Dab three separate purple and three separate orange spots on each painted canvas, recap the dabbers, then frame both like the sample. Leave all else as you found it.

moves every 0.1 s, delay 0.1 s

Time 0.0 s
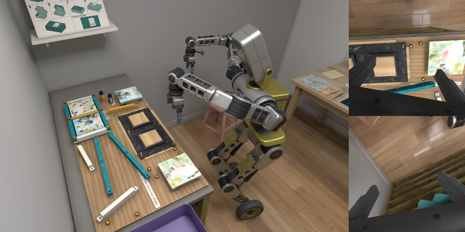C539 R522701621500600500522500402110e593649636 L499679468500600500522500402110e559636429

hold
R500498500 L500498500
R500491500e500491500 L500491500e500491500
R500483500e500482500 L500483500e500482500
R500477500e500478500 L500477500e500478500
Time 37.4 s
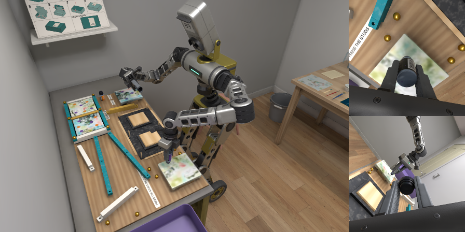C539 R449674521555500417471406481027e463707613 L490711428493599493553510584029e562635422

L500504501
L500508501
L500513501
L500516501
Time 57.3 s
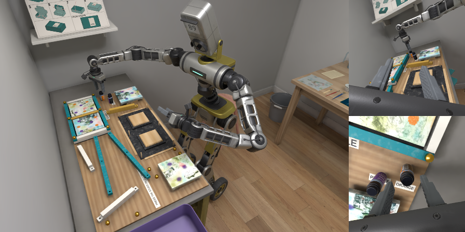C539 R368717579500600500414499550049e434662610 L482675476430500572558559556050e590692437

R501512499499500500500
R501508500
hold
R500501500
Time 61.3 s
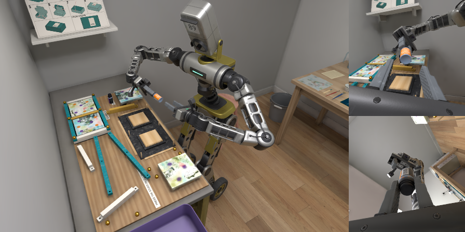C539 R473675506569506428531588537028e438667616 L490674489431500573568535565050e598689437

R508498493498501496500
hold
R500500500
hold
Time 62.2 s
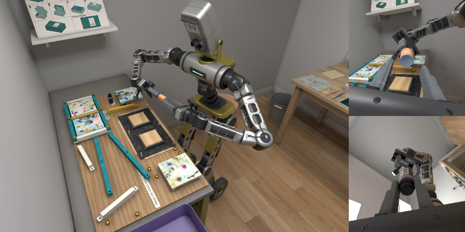C539 R476674503569501427536587534028e438669615 L488674491431500573568534565050e594690436

L481500520
L483500518
L488500513
L493500508
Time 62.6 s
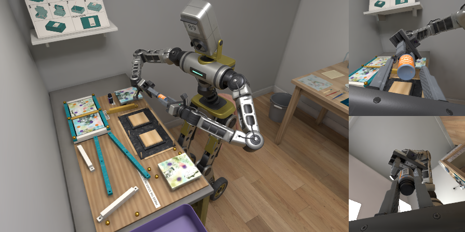C539 R476674503569501427536587534028e438669615 L480674500431500573568534565050e583690434

L497500503
L499500501
hold
L500500500500500500460
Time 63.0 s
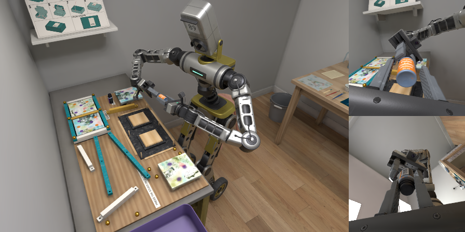C539 R476674503569501427536587534028e438669615 L479674501431500573568533565050e582690434

L500500500500500500460
L500500500500500500460
L500500500500500500490
L500500500500500500490
L500500500500500500490
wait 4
R500500500492500509500 L500500500508500491500
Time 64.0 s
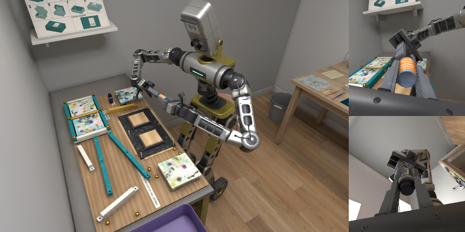C539 R476674503569501427536587534028e438669615 L479674501431500573568533565029e582690434

R500500500482500519500 L500500500517500481500
R500500500473500528500 L500500500526500472500e500484491
R499500500468500534500 L500500500531499466500
R499500500467500535500 L500500500533500464500
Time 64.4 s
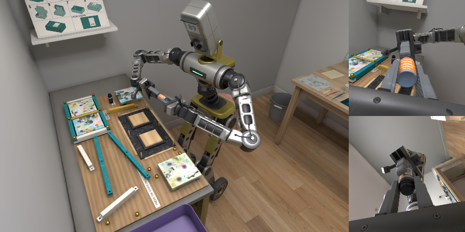C539 R476674503569500427506600506028e438672615 L479674501431500572572491569029e582684431

R499500500467501535500 L501500500533500464500
R499500500467501535500e502505501 L501500500533500465500
R499500500467501536500 L501500500533500465500
R499500500467501536500 L500500500533500464500
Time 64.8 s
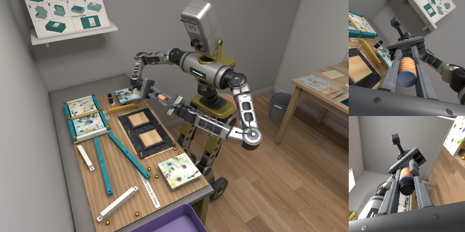C539 R476674503569500428456579458028e439675615 L479674501431500572549426546029e581679429

R499500500467501535500 L500500500533500464500
R499500500467501535500 L501500500533500465500
R499500500466501536500 L501499500533500465500
R498499500466501536500 L501499501533500464500
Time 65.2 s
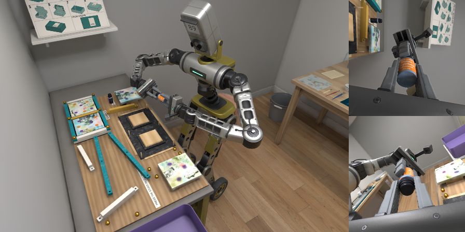C539 R476674504569499428429518432028e442680615 L479675501431500573500400499029e580673427

R498500500467501535500 L500499501533500465500
R498500500467501535500 L501500501533500465500
R498500500468501534500e507514497 L501500500531500466500
R498500500475501527500 L501499500524501474500
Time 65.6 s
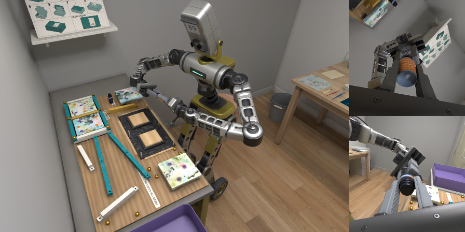C539 R476674504570499428439447441028e445687614 L479674501431500572451427453029e579668426

R498500500483501518500 L501500501516501483500
R499500500492501509500 L502500501508500491500
hold
hold
